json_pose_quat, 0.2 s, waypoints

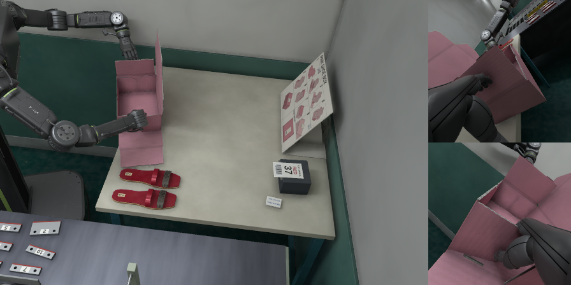R 530 -116 830, -10 22 -97, 20 96 20, 0, tips 9 40 102, 18 45 106, 3 51 107, -11 39 102, -23 41 92. L 543 219 930, 3 -15 -99, -16 97 -16, 81, tips 13 31 89, 18 -110 90, 4 -111 91, -10 -111 88, -26 -105 69. Base. Camera 477 -1431 2045, 22 67 -71, 97 -25 6
{"right": {"position": [0.530, -0.116, 0.830], "rotation": [0.060, -0.094, -0.988, -0.104], "gripper": 0.000, "thumb": [0.009, 0.040, 0.102], "index": [0.018, 0.045, 0.106], "middle": [0.003, 0.051, 0.107], "ring": [-0.011, 0.039, 0.102], "little": [-0.023, 0.041, 0.092]}, "left": {"position": [0.543, 0.219, 0.930], "rotation": [0.008, -0.080, 0.994, -0.078], "gripper": 0.081, "thumb": [0.013, 0.031, 0.089], "index": [0.018, -0.110, 0.090], "middle": [0.004, -0.111, 0.091], "ring": [-0.010, -0.111, 0.088], "little": [-0.026, -0.105, 0.069]}, "base": [0.000, 0.000, 0.000]}

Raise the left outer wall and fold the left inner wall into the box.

{"right": {"position": [0.529, -0.117, 0.821], "rotation": [0.067, -0.093, -0.988, -0.104], "thumb": [0.020, 0.076, 0.076], "index": [0.016, 0.020, 0.092], "middle": [0.004, 0.033, 0.098]}, "left": {"position": [0.546, 0.215, 0.929], "rotation": [0.008, -0.072, 0.994, -0.085], "thumb": [0.013, 0.027, 0.093], "index": [0.018, -0.106, 0.094], "middle": [0.004, -0.105, 0.095], "ring": [-0.010, -0.106, 0.092], "little": [-0.025, -0.101, 0.073]}}
